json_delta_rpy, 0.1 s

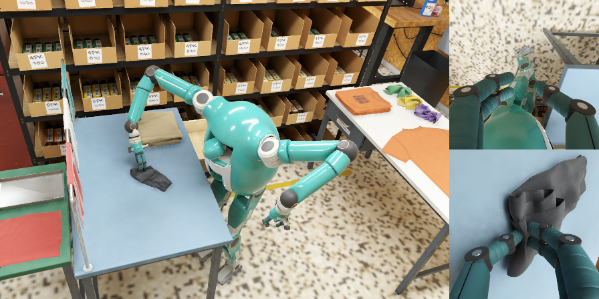R 359 -330 822, 11 55 -83, 18 81 56, 3, tips 0 -10 146, 12 10 148, -12 9 147. L 162 415 961, -11 -23 -97, 91 -41 0, 27, tips 0 23 146, 12 -21 147, -12 -21 147. Base. Camera 1125 980 2279, -55 -52 -65, -74 66 10

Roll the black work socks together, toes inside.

{"right": {"position": {"x": -1.0, "y": 0.7, "z": 3.0}, "rotation": {"roll": -0.4, "pitch": 0.4, "yaw": 2.5}, "grip": 0.00, "thumb": {"thumb_x": 0.0, "thumb_y": 7.0, "thumb_z": -5.0}, "index": {"index_x": 0.0, "index_y": -7.0, "index_z": -4.0}, "middle": {"middle_x": 0.0, "middle_y": -6.0, "middle_z": -3.0}}}
